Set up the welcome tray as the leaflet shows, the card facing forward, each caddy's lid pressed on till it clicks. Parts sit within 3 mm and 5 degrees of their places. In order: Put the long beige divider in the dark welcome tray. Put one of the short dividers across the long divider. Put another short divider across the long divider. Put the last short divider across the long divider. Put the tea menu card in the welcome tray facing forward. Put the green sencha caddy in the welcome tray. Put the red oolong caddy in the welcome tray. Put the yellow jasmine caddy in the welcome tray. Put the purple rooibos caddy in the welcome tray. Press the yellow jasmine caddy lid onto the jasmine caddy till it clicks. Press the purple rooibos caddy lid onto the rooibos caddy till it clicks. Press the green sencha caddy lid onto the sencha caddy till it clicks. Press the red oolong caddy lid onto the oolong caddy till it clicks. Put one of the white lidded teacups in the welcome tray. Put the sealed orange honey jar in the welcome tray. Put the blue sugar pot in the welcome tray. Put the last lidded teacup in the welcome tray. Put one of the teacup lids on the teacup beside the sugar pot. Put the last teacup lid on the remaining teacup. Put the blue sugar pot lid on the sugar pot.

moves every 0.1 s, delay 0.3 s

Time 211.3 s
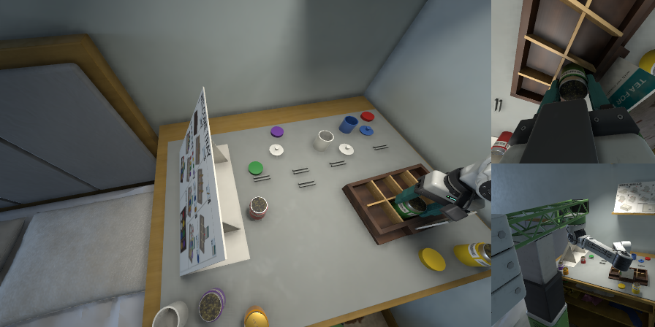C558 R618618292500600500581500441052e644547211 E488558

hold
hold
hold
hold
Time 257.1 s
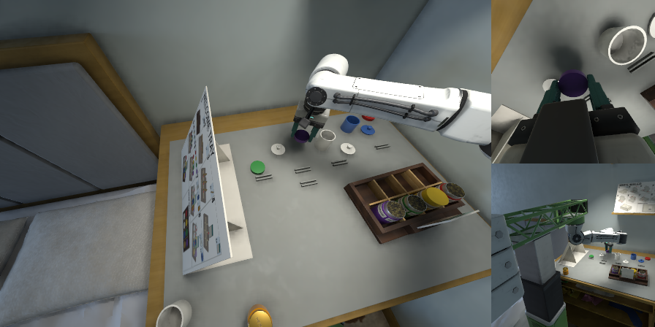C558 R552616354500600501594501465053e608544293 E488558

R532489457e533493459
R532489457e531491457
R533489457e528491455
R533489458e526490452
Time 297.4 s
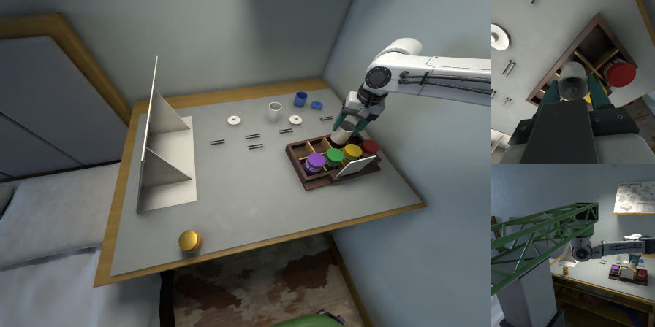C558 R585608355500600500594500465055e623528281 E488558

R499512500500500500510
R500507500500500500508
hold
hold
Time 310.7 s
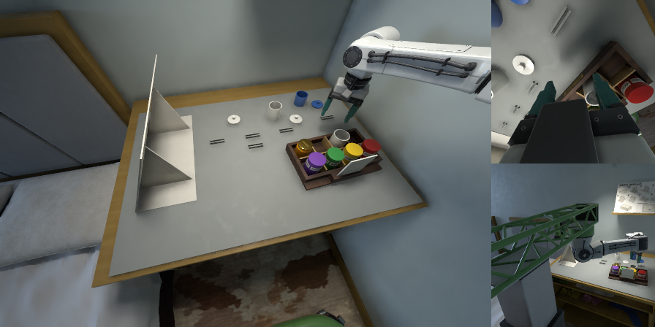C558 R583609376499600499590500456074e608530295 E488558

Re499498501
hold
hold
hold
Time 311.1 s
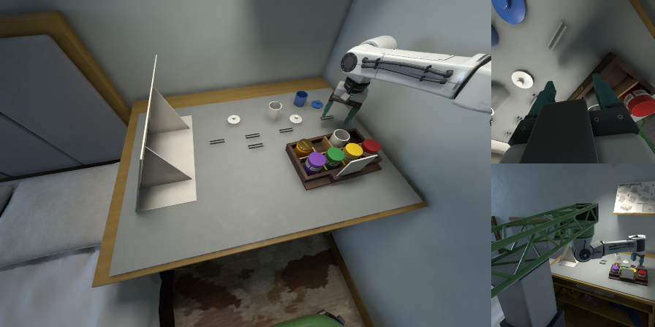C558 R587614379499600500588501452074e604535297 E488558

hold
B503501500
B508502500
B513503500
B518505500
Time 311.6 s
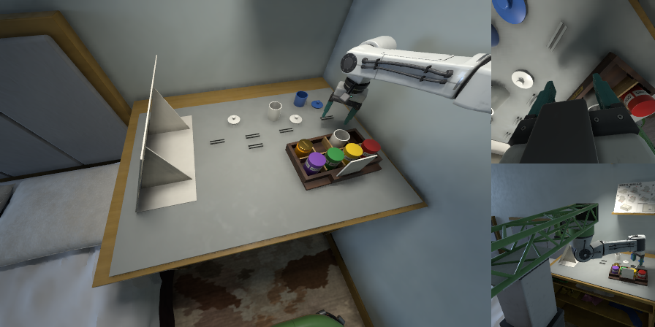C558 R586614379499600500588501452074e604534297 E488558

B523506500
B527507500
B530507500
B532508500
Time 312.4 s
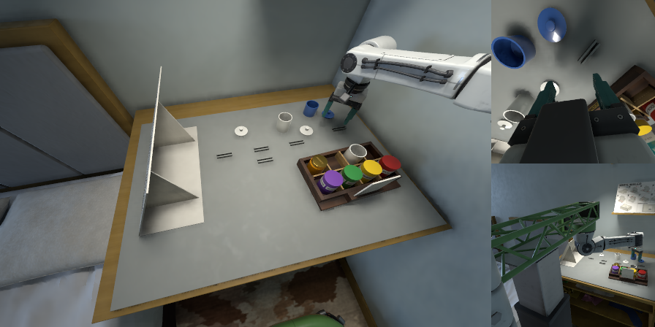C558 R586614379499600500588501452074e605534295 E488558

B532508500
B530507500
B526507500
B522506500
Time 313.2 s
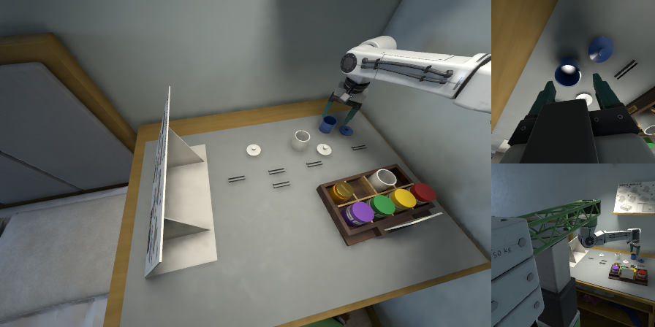C558 R586614379499600500588501452074e604534296 E488558

hold
hold
hold
R500509499
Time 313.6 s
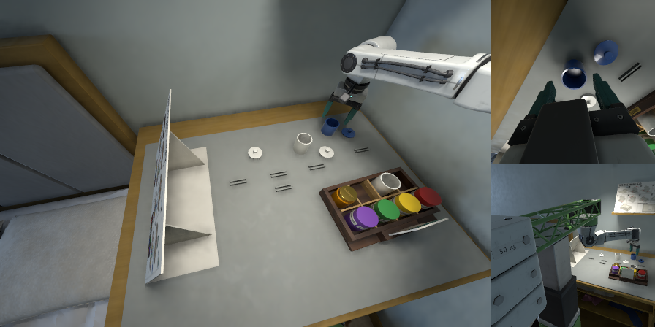C558 R586614379499600500588501452074e604534297 E488558

R500518498500500500468
R500520498
R500515500
R499509500
hold
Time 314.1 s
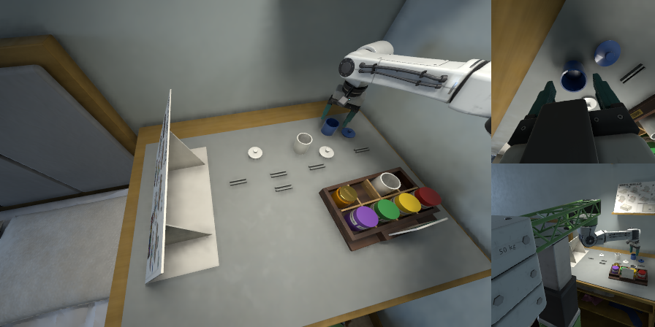C558 R587618379499600500588501452074e604537297 E488558

hold
hold
R501488497
R501476492e514481493
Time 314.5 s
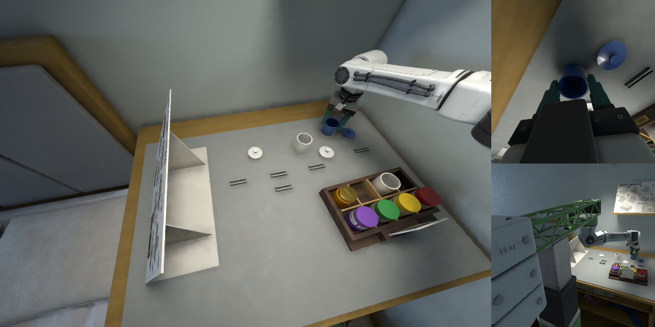C558 R586623378499600500588501453055e602540297 E488558

R502470479
R502472464
R503477454
R503483450e537481465
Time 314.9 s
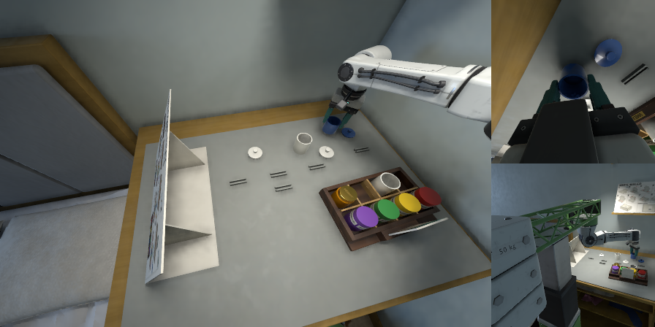C558 R587618377499600501588501453054e605536296 E488558

R503487448e532481464
R503489448e529482463
R503490448
R503489448
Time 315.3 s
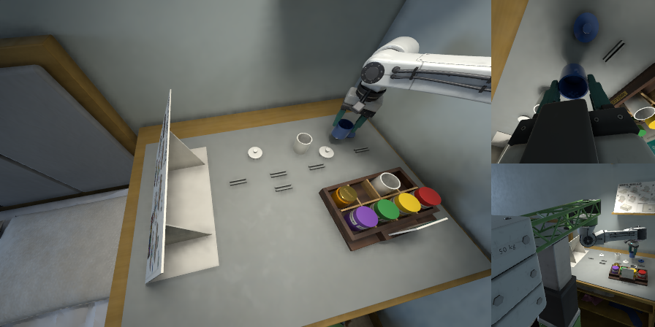C558 R588608359500600501588501453054e622527283 E488558

R504489448
R503489448e518485461
R503490448e516486460
R503494449e514489460
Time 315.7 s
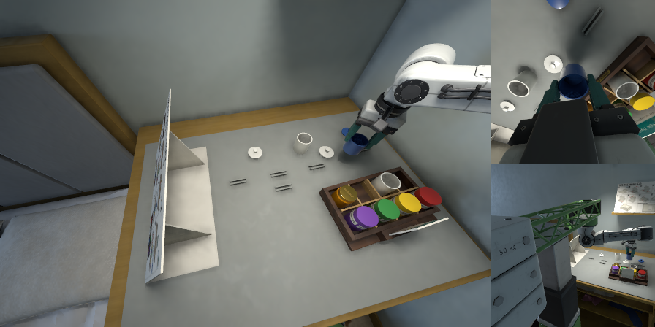C558 R590603337500600501588501453054e633520266 E488558

R503503454e512496463
R502512462e508504472
R501518477
R500518491
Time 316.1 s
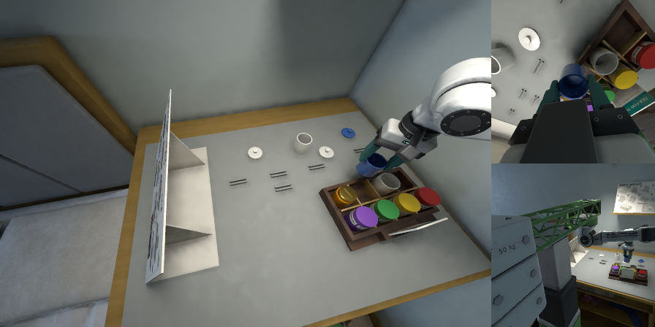C558 R591600315500600501588501452054e641515249 E488558

R500511499
R500503500
hold
hold
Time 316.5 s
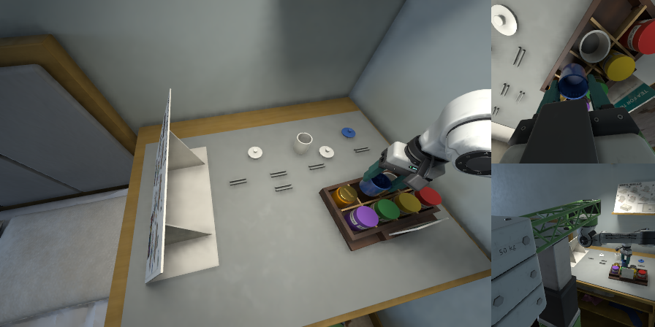C558 R592606304499600500588501453054e644518241 E488558

R500509501
R500519501
R500522501
R500521500
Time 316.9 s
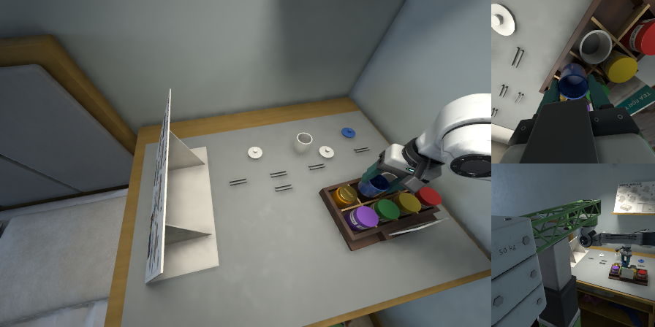C558 R592607304500600500588501453054e644519241 E488558

R500517500
R500513500500500500510
R500506499500500500509
hold
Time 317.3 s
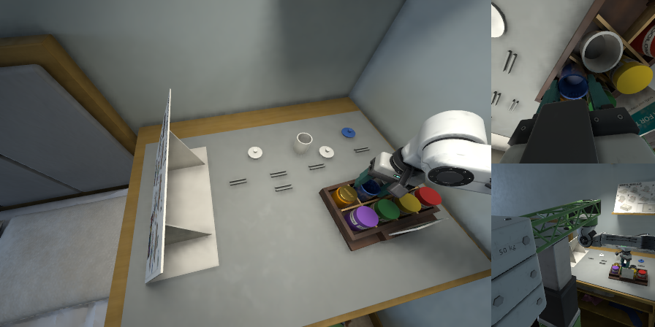C558 R592617305499600500588501453054e644526243 E488558

hold
R500500500
hold
hold
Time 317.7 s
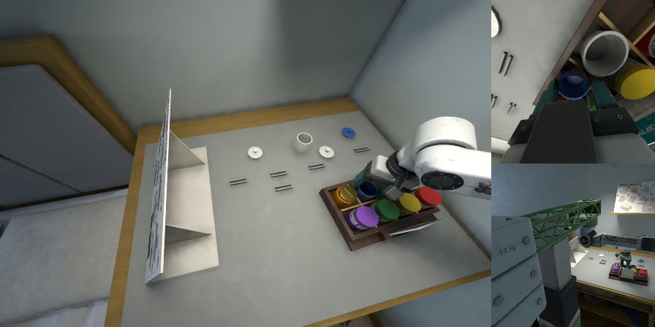C558 R592619304499600500588501453063e644529243 E488558

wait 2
R499486501e500486501
R497472504e499476503
R489466515
R480468527500500500511
R473475537
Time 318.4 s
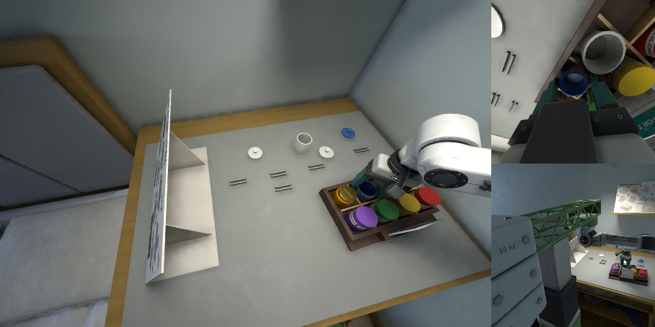C558 R592616305499600500588501452063e644528243 E488558

R469485540e481495546
R468492542e477499548
R468494543e474502547
R468496543e472503544
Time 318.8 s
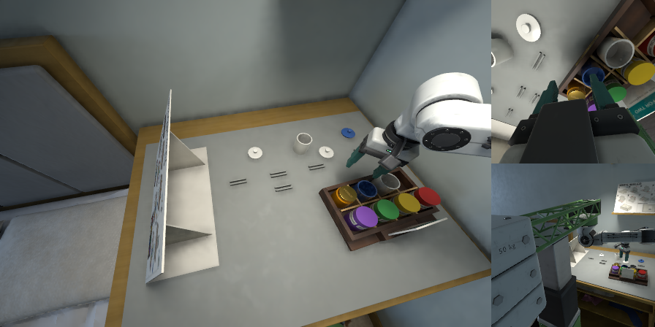C558 R583604317499600500588501452063e640520254 E488558

R467497543
R467498543
R469501542
R473511537e468511532
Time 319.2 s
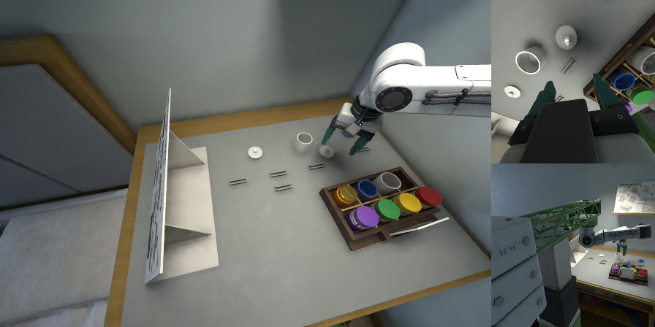C558 R568601335500600500588500452074e629519274 E488558

R478519530
R487522517
R496520505
R500512500
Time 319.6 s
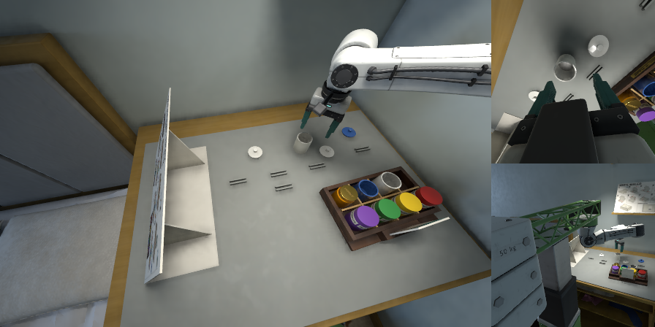C558 R555603352499600500588500452074e614523290 E488558

hold
hold
hold
hold
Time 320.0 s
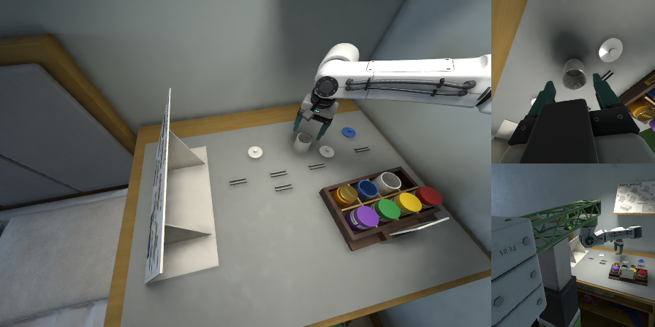C558 R553610355499600500588501452074e609529294 E488558

R499511497
R499522495500500500468
R499526496e497514501
R500521498e496510502
R500513499
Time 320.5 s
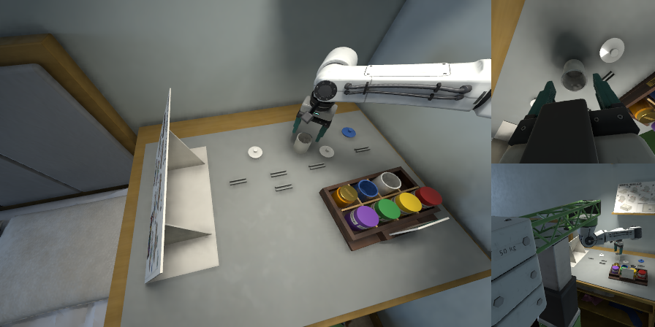C558 R553614354499600500588501452074e609530294 E488558

hold
hold
hold
R502487499
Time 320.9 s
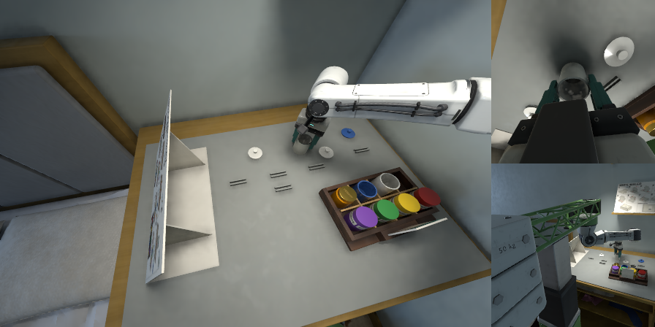C558 R553622354499600500588501452056e609536294 E488558

R507476496
R519470490
R532471483e527477478
R540476478
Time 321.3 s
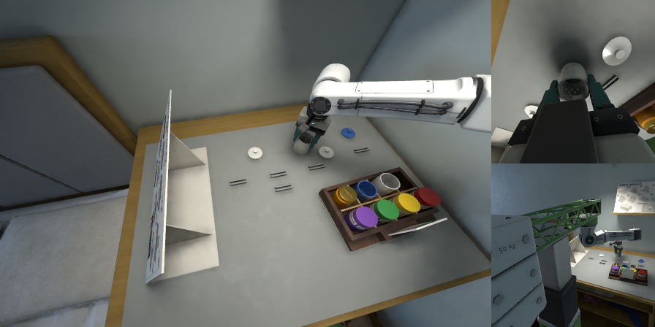C558 R553619353499600500588501453055e609535293 E488558

R542483476
R543487476
R544488476e526486465
R545488475e523485465
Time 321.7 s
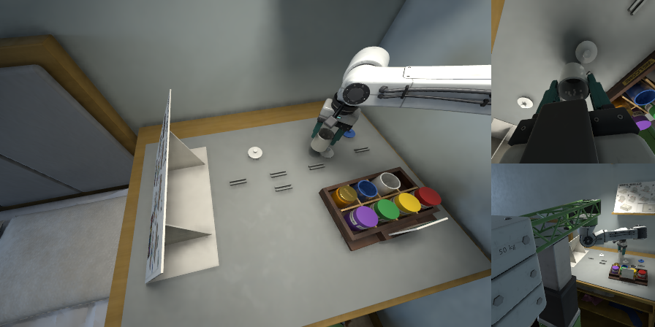C558 R567608346499600501588501452055e620526284 E488558

R545488475e522487462
R544488476e520489461
R544489476e517490462
R544488476e514488463
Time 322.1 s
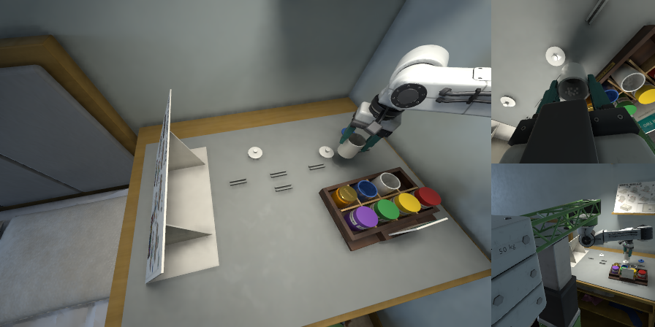C558 R587603336499600501588501453055e632521269 E488558

R544490475e512491463
R544493475e510493464
R544498476e509497464
R538509479e507505472
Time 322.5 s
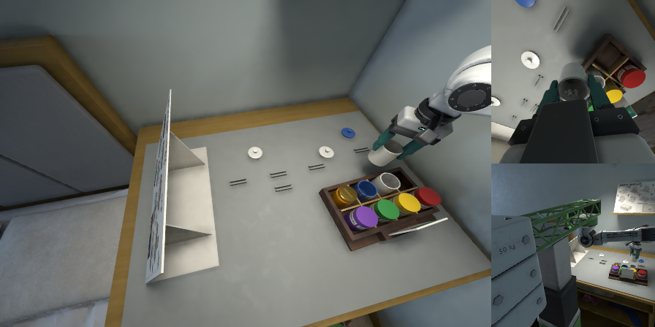C558 R606598325499600501588501453055e640516252 E488558

R529520484e505511481
R516522491e502511493
R506518497
R501510500
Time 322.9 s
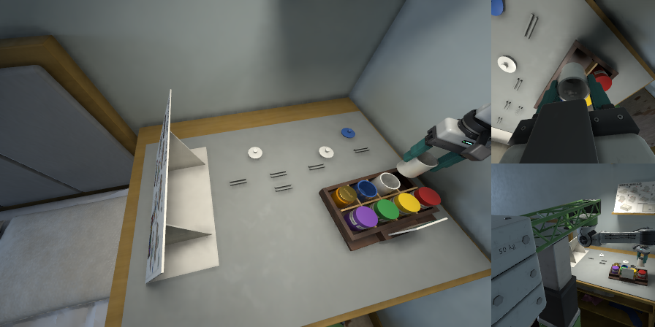C558 R623600316499600500588501452055e644515237 E488558

hold
hold
hold
R499509499
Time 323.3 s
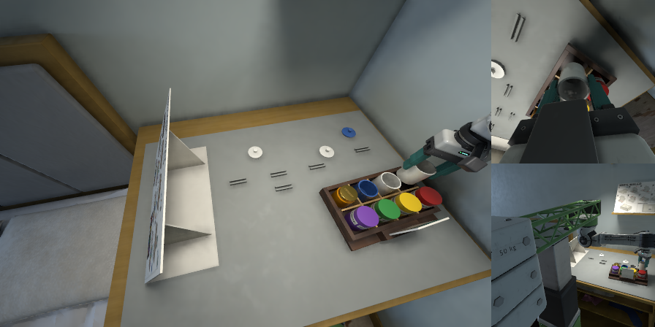C558 R626606315499600500588501452055e645519235 E488558

R499519499
R500523500
R500521500
R500517500
R499513500500500500510
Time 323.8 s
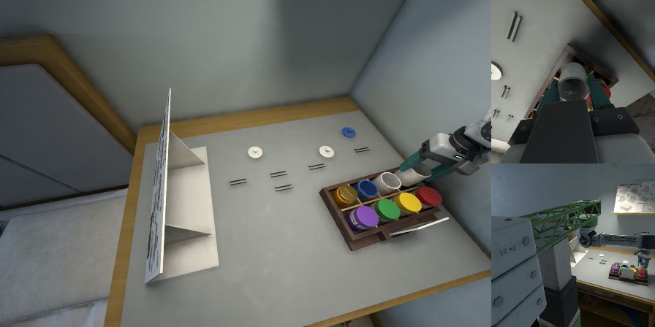C558 R626610315499600500588501452055e645521236 E488558

R500506500500500500508
hold
hold
hold
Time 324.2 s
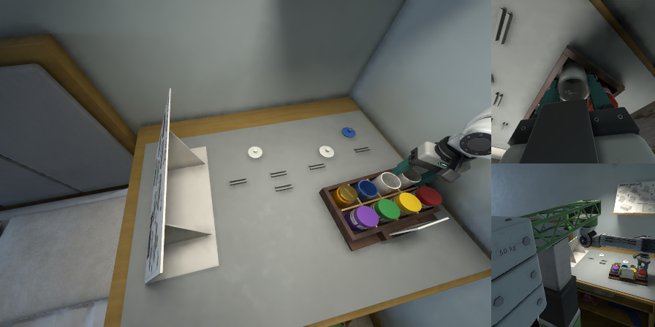C558 R626618315499600500588501452055e645527237 E488558

hold
hold
hold
R499485500
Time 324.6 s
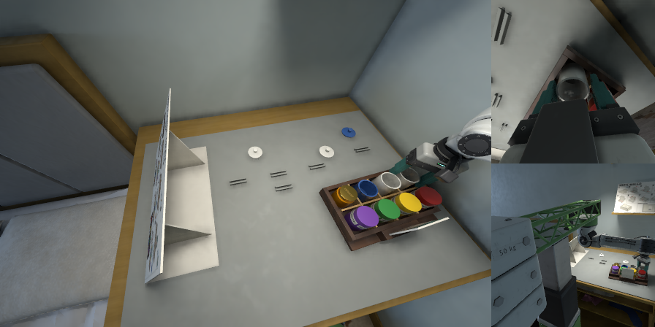C558 R626618315499600500588501452063e645527237 E488558

R496472501e500479499
R482470505e498477507
R465477510500500500473
R453487514
R450495515
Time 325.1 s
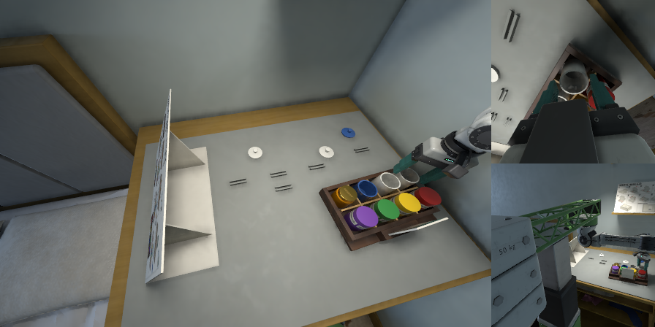C558 R625611315500600500588500452063e645524236 E488558

R448500515e490503534
R448501515e488503536
R448501515e486504537
R449501515
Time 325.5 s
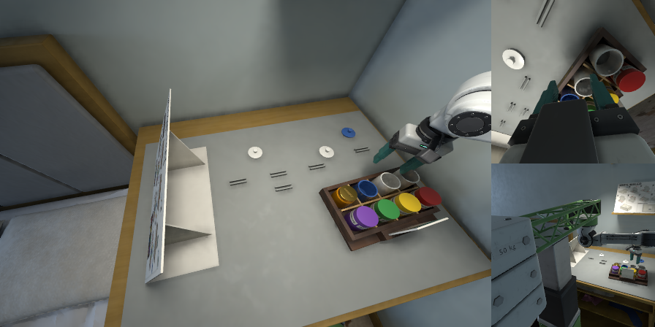C558 R605606321500600500588500452063e643521246 E488558

R448501515
R448501515
R448501515e476506538
R448500516e473505539
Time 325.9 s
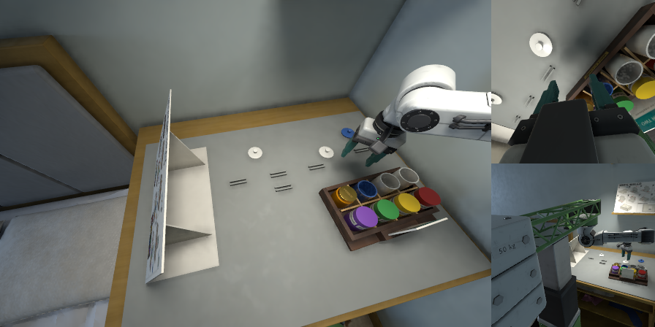C558 R582607327500600500588500452057e636523262 E488558

R448500516e469506539
R449501515e468506535
R449501515e464506535
R448501515
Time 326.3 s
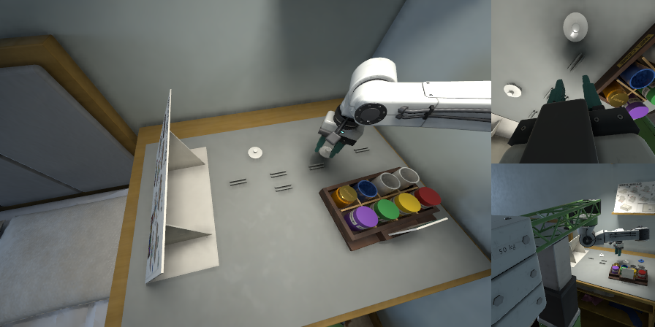C558 R559607333500600500588500452036e626526278 E488558

R448501515
R449500515
R449502515e456505526
R450505515e454505524
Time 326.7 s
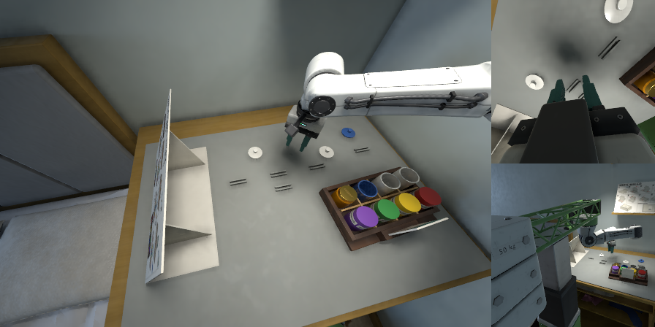C558 R537608340500600500588500452036e610529293 E488558

R456514513e459511518
R465522510e465516513
R480523506
R493520502
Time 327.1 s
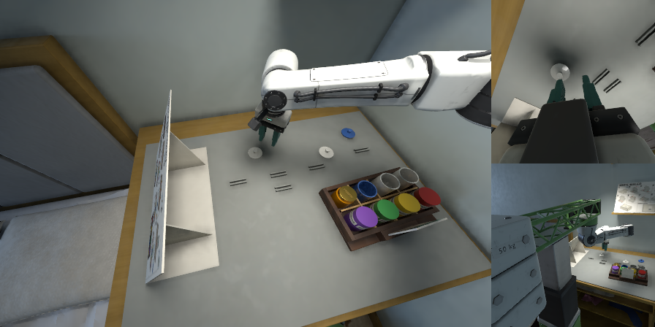C558 R515610346500600500588500452036e591531304 E488558

R499511500
hold
hold
hold
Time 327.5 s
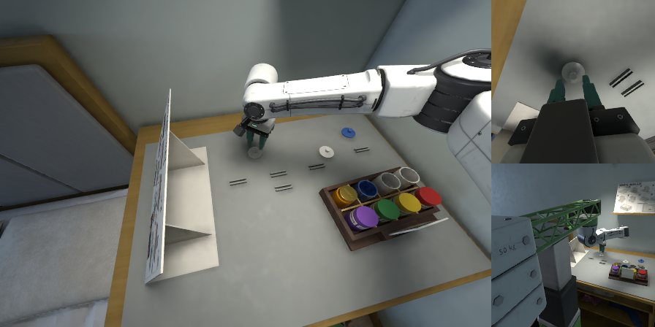C558 R508619348499600500588500452036e581538307 E488558

R500510499
R499520499500500500464
R499522499
R500517499
